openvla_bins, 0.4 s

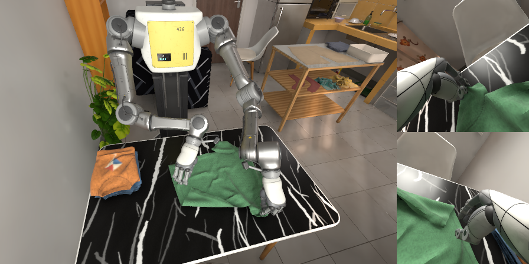R -48 193 776, -11 82 55, -41 47 -78, 25, tips 15 30 134, 25 71 135, 6 71 135, -11 72 131. L 253 297 717, -4 73 68, -23 -67 71, 0, tips 19 -54 131, 29 -61 138, 5 -44 129, -11 -50 131. Base. Camera 1461, 4 -74 -67

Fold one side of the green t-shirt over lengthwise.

140 139 126 134 132 128 62 128 128 128 128 128 128 128 128 128 128 128 128 128 128 128 128 128 128 0 128 128 128 128 128 128 128 128 128 128 128 128 128 128 128
